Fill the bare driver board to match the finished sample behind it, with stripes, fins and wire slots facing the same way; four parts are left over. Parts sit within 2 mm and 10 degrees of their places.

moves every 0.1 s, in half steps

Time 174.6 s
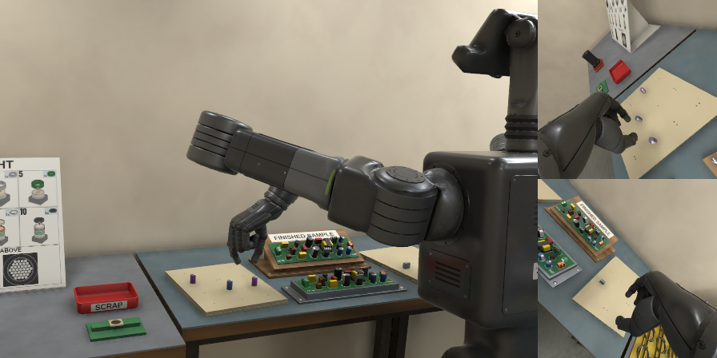C511 R618588598500600500439500579024t515519624i515574625m506543574r490540566l479539559e710548561 L491603557500600500593500537012t515472624i515435625m507457574r490460566l479460559e481532501

L442514483500468500500
L467508491500480500500
hold
hold
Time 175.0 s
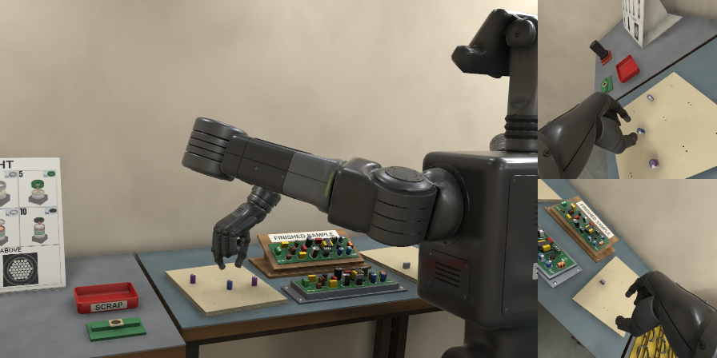C511 R618588598500600500439500579024t515519624i515574625m506543574r490540566l479539559e710548561 L485605556500600500587500549012t515472624i515435625m507457574r490460566l479460559e479535499

hold
hold
hold
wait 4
L499508497
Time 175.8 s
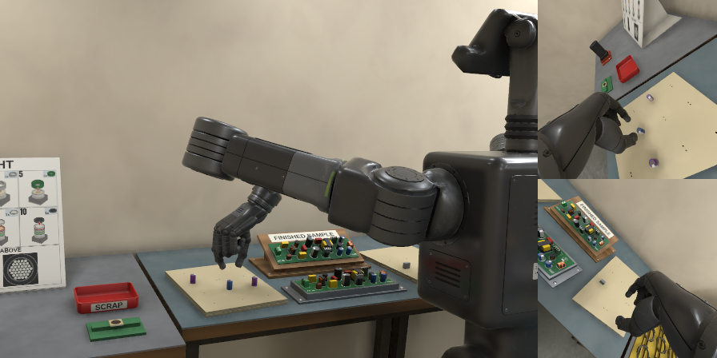C511 R618588598500600500439500579024t515519624i515574625m506543574r490540566l479539559e710548561 L485605556500600500587500548012t515472624i515435625m507457574r490460566l479460559e479535499

L501520498
L501532498
L501536498
L499532497e502510507
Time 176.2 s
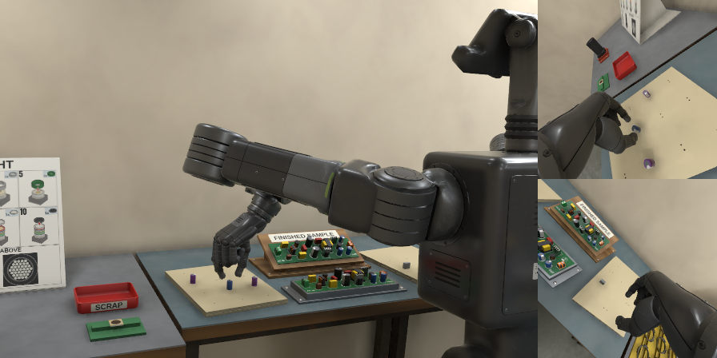C511 R618588598500600500439500579024t515519624i515574625m506543574r490540566l479539559e710548561 L485612556500600500587500548012t515472624i515435625m507457574r490460566l479460559e479537500

L499526497
L501516498
L501510498
hold
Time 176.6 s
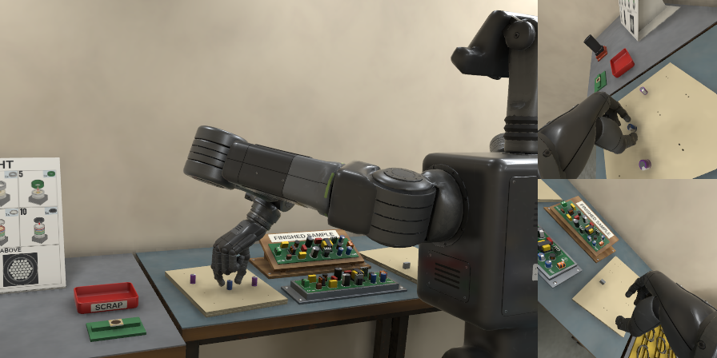C511 R618588598500600500439500579024t515519624i515574625m506543574r490540566l479539559e710549562 L485615556500600500587500549012t515472624i515435625m507457574r490460566l479460559e480539501

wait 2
Lt500497500i500502500
Lt500494500i500504500
Li500505500
Lt500495500i500505500
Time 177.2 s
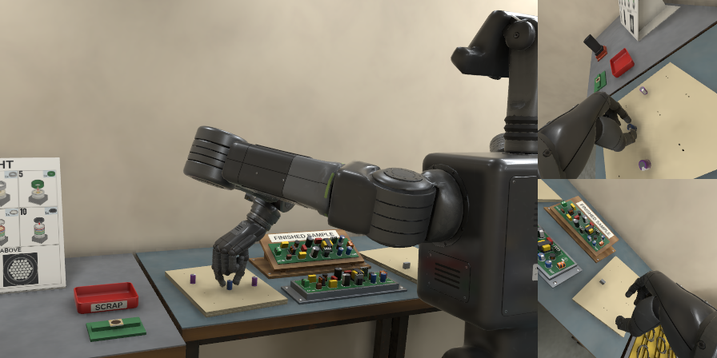C511 R618588598500600500439500579024t515519624i515574625m506543574r490540566l479539559e710549562 L485615556500600500587500548005t515468624i515438625m507457574r490460566l479460559e480539501

Lt500495500i500505500
Lt500495500i501505500
Lt500497499i500503499
Lt501491497i502509497m500500499r500499499l500500499
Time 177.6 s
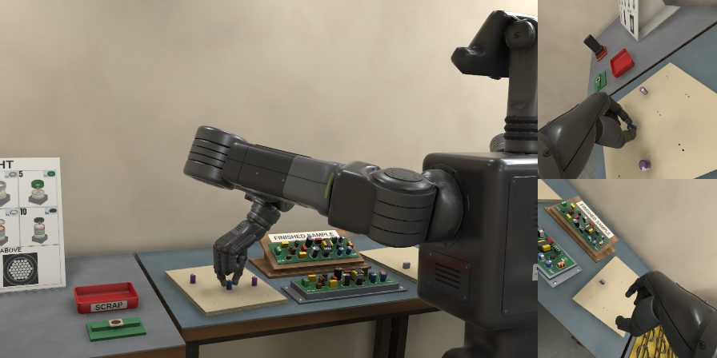C511 R618588598500600500439500579024t515519624i515574625m506543574r490540566l479539559e710549562 L485615556500600500587500548002t515465625i516441626m507457574r490460566l479460559e480539501

Lt502485494i503515494m500500497r500500497l500500497
Lt502483494i503516494
Lt502483494i503517493m500500497r500500497
L501494498i502517493m500500497r500500497l501499498
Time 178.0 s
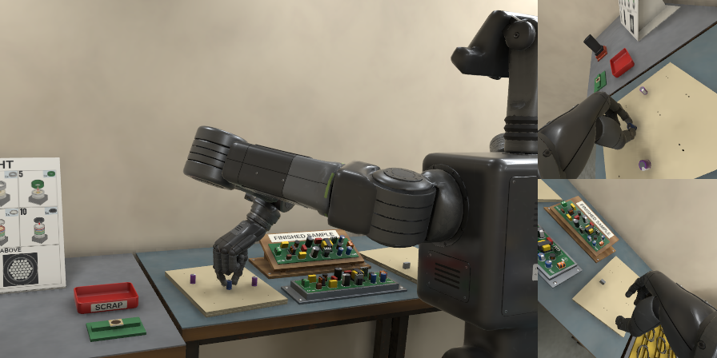C511 R618588598500600500439500579024t515519624i515574625m506543574r490540566l479539559e710549562 L485615556500600500587500548000t515464624i517442625m507457571r491460563l479460556e480539501

L501488498m500500497l501499498
L500478500t502486495i501514495m500500497r500500497l501499498
L501468498t501491497i501509497m500500497l500500498
L501466498t502491497m500500497r499499497l500500498
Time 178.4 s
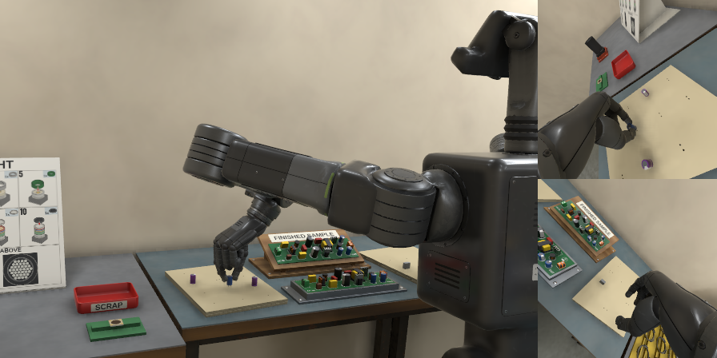C511 R618588598500600500439500579024t515519624i515574625m506543574r490540566l479539559e710549562 L485612556500600500588500548000t515464624i516442625m507456567r491460559l479459554e479537500

L501468498m500500497l500500498
L501480498m500500497
hold
L499498497t501490497m500499498r500499499l500499499
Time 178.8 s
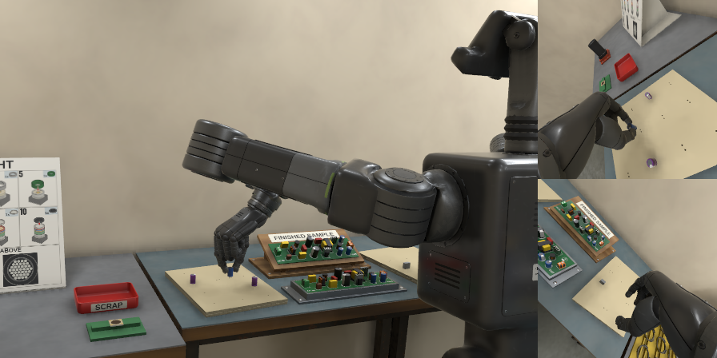C511 R618588598500600500439500579024t515519624i515574625m506543574r490540566l479539559e710549562 L485608556500600500587500548000t516465624i516442625m507456563r490459557l479459552e479536499

hold
Lt501489497i502510497r500499499
L508492501500506500500i502511497r500498499
L523482507500516500500i502511496
L551472517499530502500t501489496i502512495e512478514
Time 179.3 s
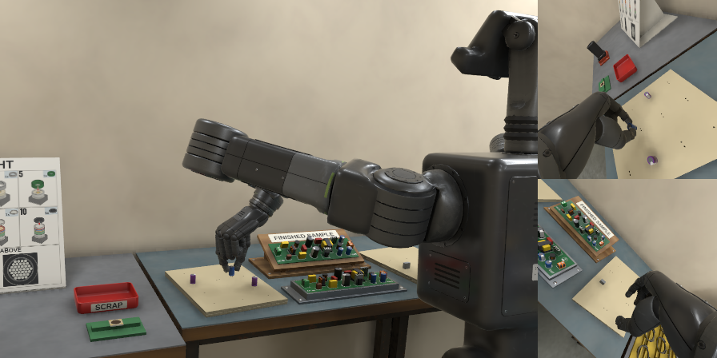C511 R618588598500600500439500579024t515519624i515574625m506543574r490540566l479539559e710549562 L486606556500600500590500544001t516464624i516442626m507455562r490457556l478458551e479535500

L581466529501546503500t501488496e522470528
L606466537499560502500i502512496
L615472540499566502500t501487496
L623478542500568500500i501513496
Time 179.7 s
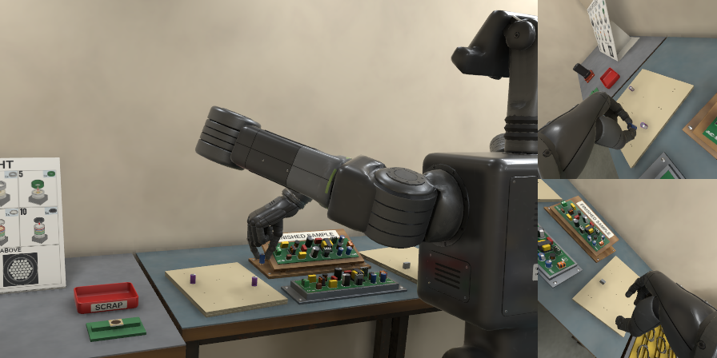C511 R618588598500600500439500579024t515519624i515574625m506543574r490540566l479539559e710549562 L505601563498600500600502509001t516464624i517442625m507455562r490457556l478458551e485530507

L620486543502568501500e545482550
L623490542502568501500i502514495e550482552
L623492542501568503500t501486495i502515494e551486550
L623496542502568501500t502485495i503516494e553492549
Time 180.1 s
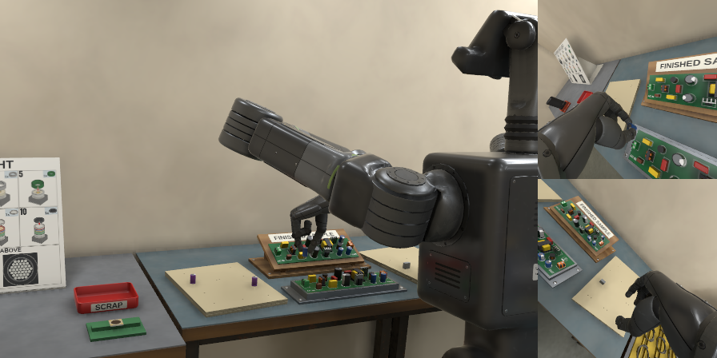C511 R618588598500600500439500579024t515519624i515574625m506543574r490540566l479539559e710548562 L530598572497600501593503463000t515464624i516442625m507455562r490457556l478458551e495527517

L621502542502568501500t502483494i503517493
L617508540502568501500
L615514540502566501500e546508538
L606520537503560499500e547514536
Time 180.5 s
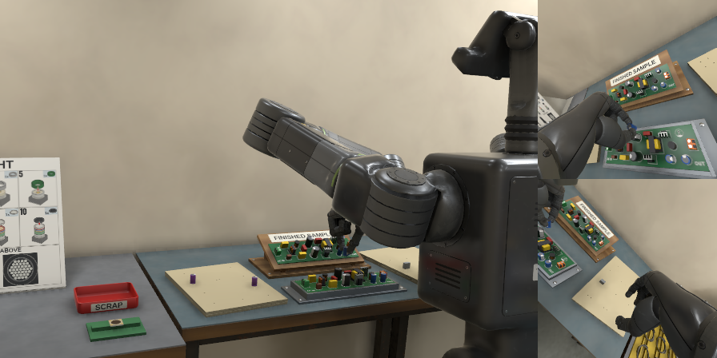C511 R618588598500600500439500579024t515519624i515574625m506543574r490540566l479539559e710549562 L554600580497600503566504425000t516464624i516442625m507455562r490457556l478458551e505527525

L589524531503552499500e541516530
L562524522501540498500
L538518512501526498500
L515512505503512499500
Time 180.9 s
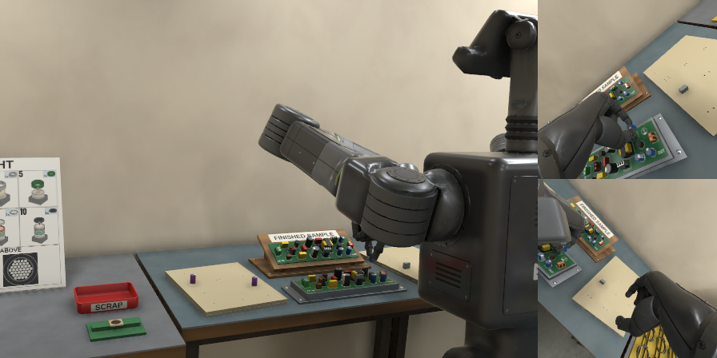C511 R618588598500600500439500579024t515519624i515574625m506543574r490540566l479539559e710549562 L568605585498600504542504409000t516464624i516442625m507455562r490457556l478458551e511530530

hold
hold
L499498497
hold
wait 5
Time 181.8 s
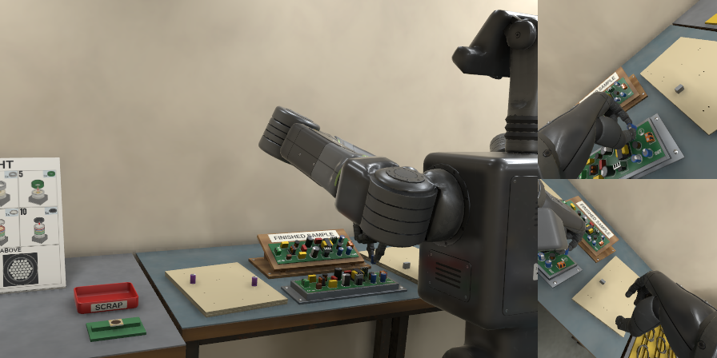C511 R618588598500600500439500579024t515519624i515574625m506543574r490540566l479539559e710549562 L569606585498600505541505409000t516464624i516442625m507455562r490457556l478458551e511531530

L499508497500502500500
L501518498
L501524498
L501522498
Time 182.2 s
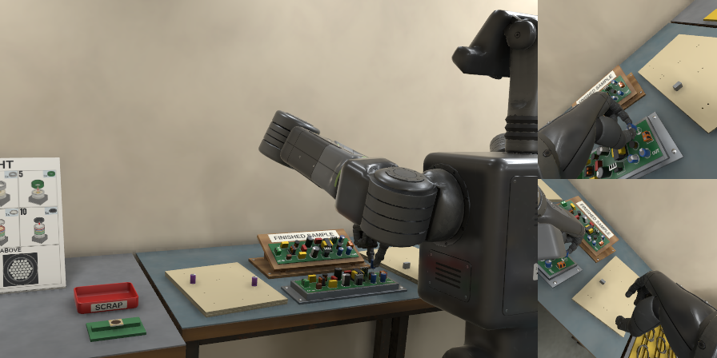C511 R618588598500600500439500579024t515519624i515574625m506543574r490540566l479539559e710549562 L569609586498600504540505408000t516464624i516442625m507455562r490457556l478458551e511533531

L499518496
L499510497500502500500
L499506497
L496506499500500500500
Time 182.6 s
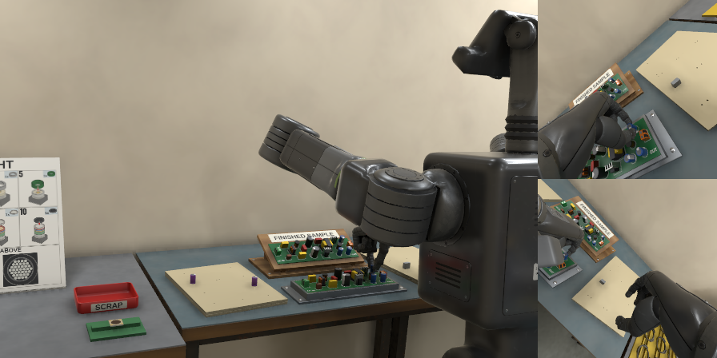C511 R618588598500600500439500579024t515519624i515574625m506543574r490540566l479539559e710549562 L569612585498600504539505408000t516464624i516442625m507455562r490457556l478458551e512535531

hold
L499502497
hold
L499500497
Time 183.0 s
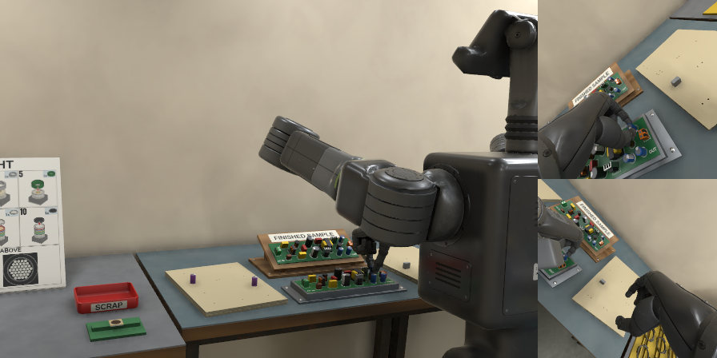C511 R618588598500600500439500579024t515519624i515574625m506543574r490540566l479539559e710549562 L569613585498600504539505408000t516464624i516442625m507455562r490457556l478458551e512536531

hold
hold
hold
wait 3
L499500497
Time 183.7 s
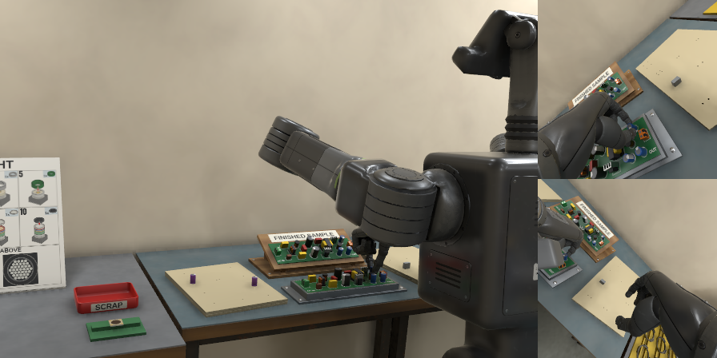C511 R618588598500600500439500579024t515519624i515574625m506543574r490540566l479539559e710549562 L569613585498600504539505408000t516464624i516442625m507455562r490457556l478458551e511536531

L499502497
Lt501483494
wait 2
Lt500491497i501509497
Lt501500500i500501500
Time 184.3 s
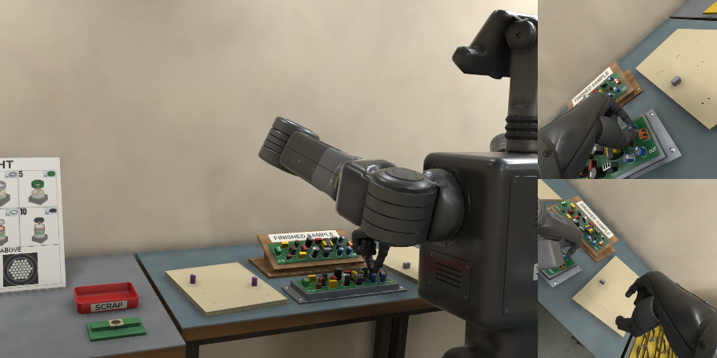C511 R618588598500600500439500579024t515519624i515574625m506543574r490540566l479539559e710549562 L569613585498600504539505408002t516465624i516441626m507455562r490457556l478458551e511536531

Lt500501500i500499500
Lt500502500i500499500
Lt500502500i500498500
Lt500502500i500498500
Lt500504500i499495500m500501504r500502504l500501503
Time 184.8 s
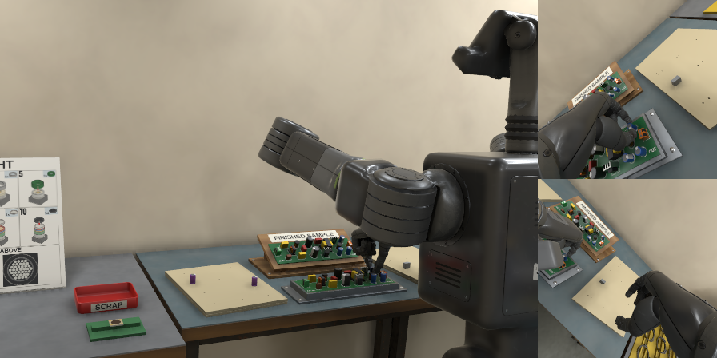C511 R618588598500600500439500579024t515519624i515574625m506543574r490540566l479539559e710549562 L568613585498600504539505408006t515468624i516439626m507455562r490457556l478458551e511536531

Li499496500
Lm500501508r500502507l501502506
Lm500500505
L499494497r500500504l500500503
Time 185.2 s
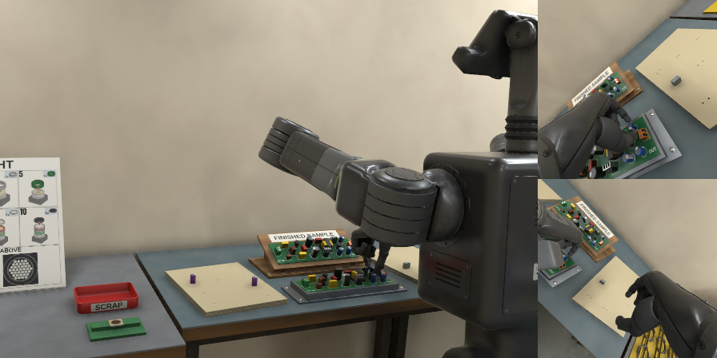C511 R618588598500600500439500579024t515519624i515574625m506543574r490540566l479539559e710549562 L568613585498600504539505408010t515471624i515435626m507457570r490459563l479461557e511536531

L499490497m499500502r500500502l500500502
L499478497m499500502r500500502e504484499
L501464498e503474497
L501456498m500500502l500500501e500468494
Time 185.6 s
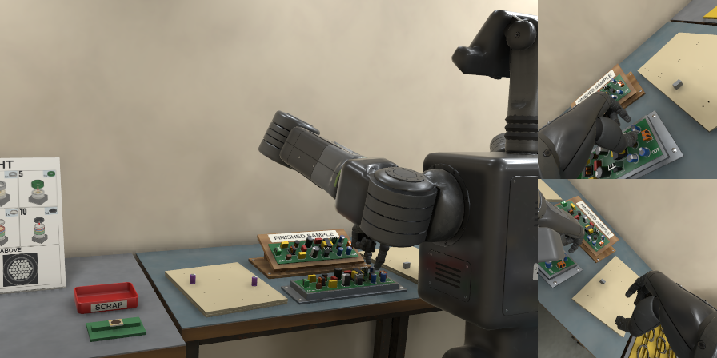C511 R618588598500600500439500579024t515519624i515574625m506543574r490540566l479539559e710549562 L569609585498600504539505408010t515471624i515435626m506457572r490459565l479461559e511533531

L499458497m500500502r500500501e498474493
L499470497m500500502e497484495
L499484497
hold
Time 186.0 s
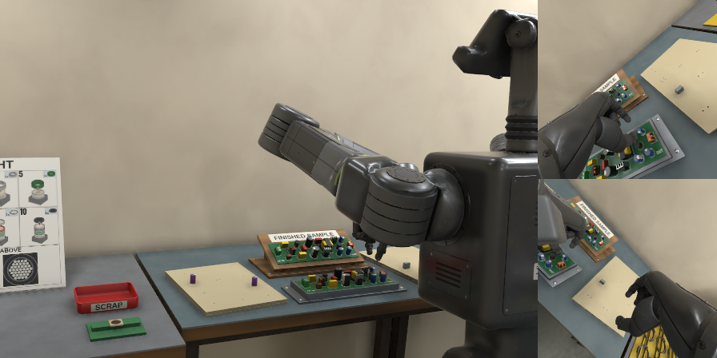C511 R618588598500600500439500579024t515519624i515574625m506543574r490540566l479539559e710548562 L569604585498600504539505408010t515471624i515435626m506457574r490459566l478460559e511529530

hold
L483490488500502500500t500503500i500498500
L461482477500504500500t500508500i500493500
L429472460500506500500t500509500i500491500
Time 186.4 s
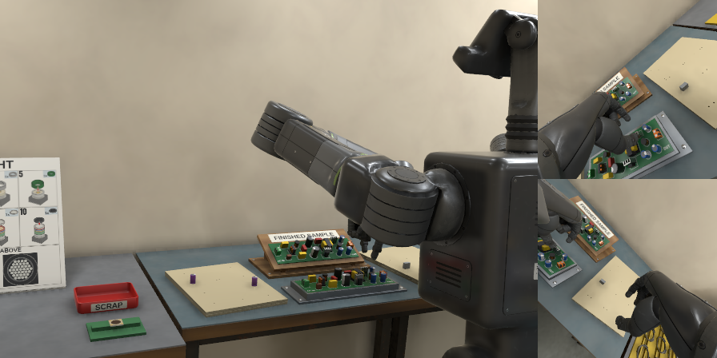C511 R619588598500600500439500579024t515519624i515574625m506543574r490540566l479539559e710548562 L564602583498600504538505408017t515476624i515431626m506457574r490459566l478460559e507528527

L406466446498508499500t500507500e413472423
L388466436498510499500e403474397
L383466432498512499500e402482382
L383470432498512499500e406492368
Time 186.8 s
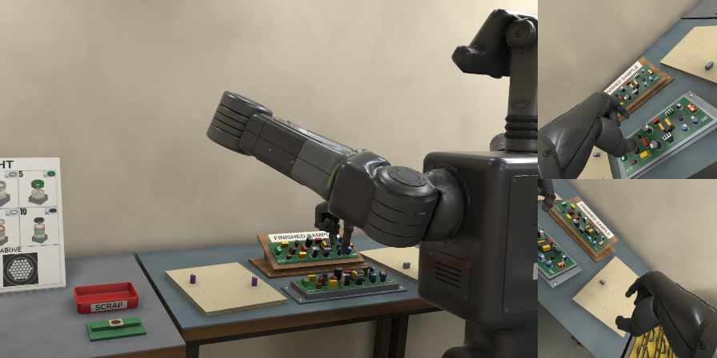C511 R618588598500600500439500579024t515519624i515574625m506543574r490540566l479539559e710548562 L542595571499600504531504405024t515480624i515426626m506457574r490459566l478460559e488524509

L383472432496512499500e416500357
L381472434496510499500e428510348
L379474431498510499500e442522342
L379476431498510499500e457530341
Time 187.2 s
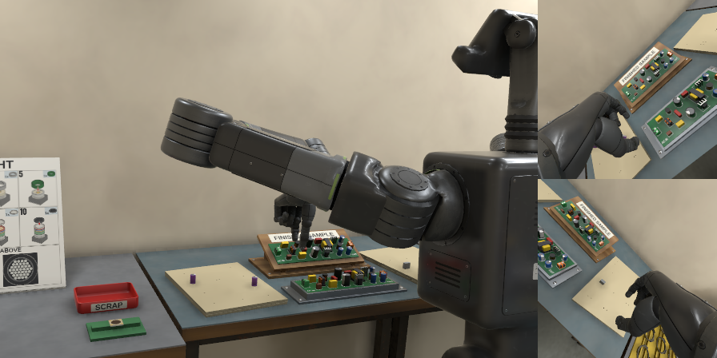C511 R618588598500600500439500579024t515519624i515574625m506543574r490540566l479539559e710548561 L519591558500600502524502403024t515480624i515426626m506457574r490459566l478460559e473526479

L383478432498512499500e474540348
L383480434497512501500e487550359
L386486436497512501500e498556371
L401492442497510501500e506550397
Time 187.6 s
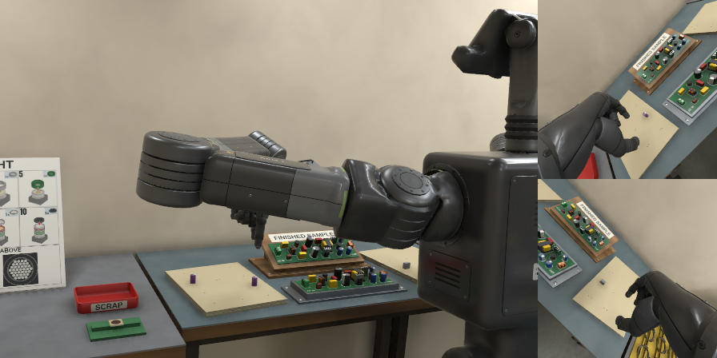C511 R618588598500600500439500579024t515519624i515574625m506543574r490540566l479539559e710548561 L496587546500600501516501401024t515480624i515426626m506457574r490459566l478460559e469535451

L418496454498508499500e510540425
L445498469
L470500484
L488500492499502502500
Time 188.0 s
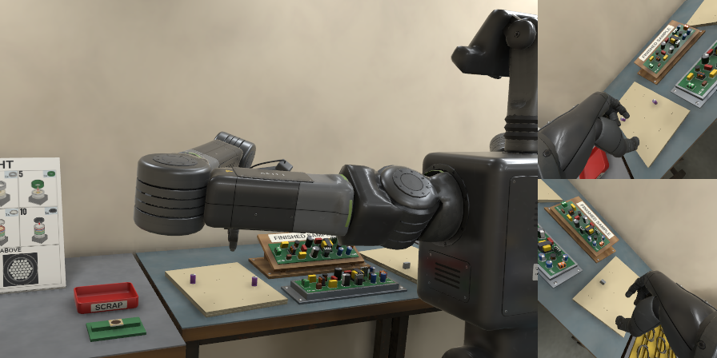C511 R618587598500600500439500579024t515519624i515574625m506543574r490540566l479539559e710548562 L486588540501600501514501401024t515480624i515426626m506457574r490459566l478460559e471541439

hold
L500498500
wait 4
L504500501
hold
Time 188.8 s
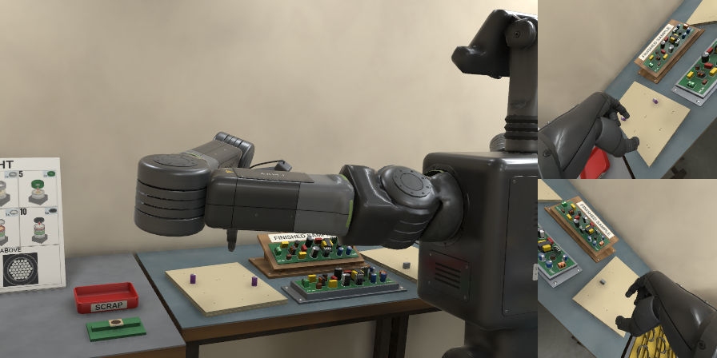C511 R618588598500600500439500579024t515519624i515574625m506543574r490540566l479539559e710548562 L485588540500600500513500401024t515480624i515426626m506457574r490459566l478460559e471542439

L502498501
hold
hold
hold
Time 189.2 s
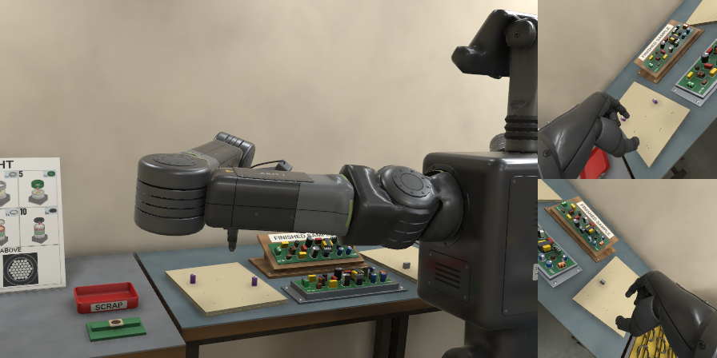C511 R618588598500600500439500579024t515519624i515574625m506543574r490540566l479539559e710548562 L485588540500600500513500401024t515480624i515426626m506457574r490459566l478460559e471541439

hold
hold
hold
hold
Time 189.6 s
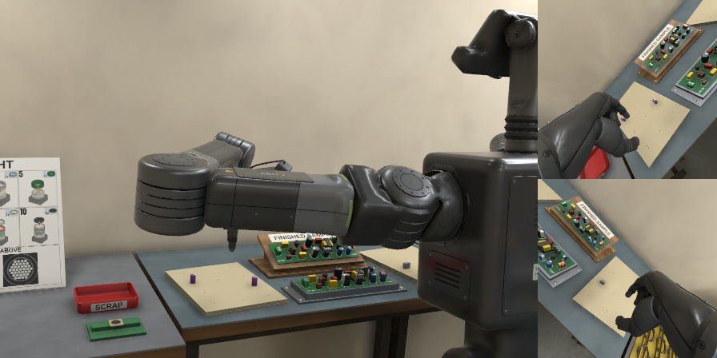C511 R618588598500600500439500579024t515519624i515574625m506543574r490540566l479539559e710548562 L485588540500600500513500401024t515480624i515426626m506457574r490459566l478460559e471541439

done
